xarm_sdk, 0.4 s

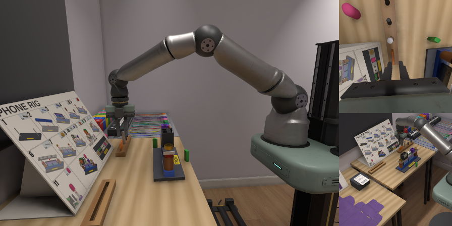R 676 -112 891, -1 0 -100, -100 0 1, 18. Base. Camera 548 654 1129, -9 -98 -20, -100 9 -1
arm.set_servo_cartesian([676.4, -112.5, 890.5, 179.4, 0.1, -90.3])
arm.set_gripper_position(143)
base.move(0.0, 0.0, 0.0)

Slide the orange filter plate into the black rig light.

arm.set_servo_cartesian([683.4, -118.5, 876.9, 180.0, -0.1, -90.3])
base.move(0.0, 0.1, 0.0)
